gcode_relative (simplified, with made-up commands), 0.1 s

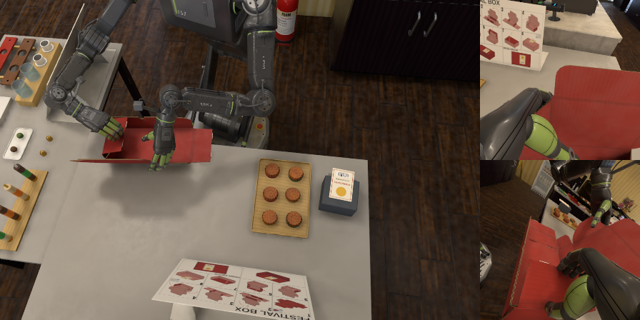R 503 -185 877, -5 22 -97, -2 98 22, 57, tips 15 11 124, 21 83 125, 4 83 125, -12 84 122, -28 86 109. L 567 35 963, 29 -56 -78, -73 -65 20, 94, tips 15 7 124, 21 -102 125, 4 -101 125, -12 -102 122, -27 -99 105. Base. Camera 917 570 2011, -38 -21 -90, -40 91 -4

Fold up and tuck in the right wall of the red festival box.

T1 G91 G1 X0.0 Y0.0 Z0.0 A0.0 B0.0 C0.0 S56.5
T2 G91 G1 X-8.0 Y-4.0 Z2.0 A0.9 B-1.3 C0.4 S93.2
